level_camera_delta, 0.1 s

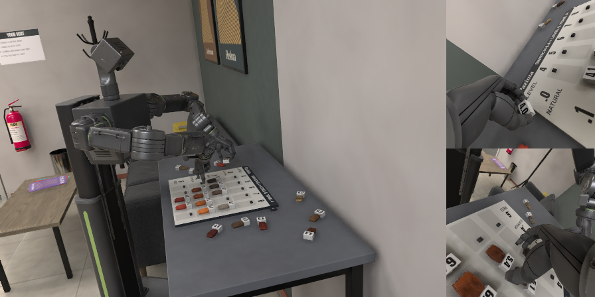R -149 551 1319, 0 100 0, -27 0 96, 52, tips 12 7 104, 20 71 105, 5 71 105, -8 34 56, -18 33 50. L -47 552 1518, 0 100 -1, -97 0 23, 22, tips 13 -20 104, 20 -55 105, 6 -55 105, -9 -36 47, -18 -35 43. Base. Camera 602, -4 31 95, 99 11 0

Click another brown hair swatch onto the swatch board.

R499500498500500500501t499501500i500500500m500500500r500501499l500500500 L499499498500500500485t501476492i498511496m499513494r500500500l500500500 B501476534
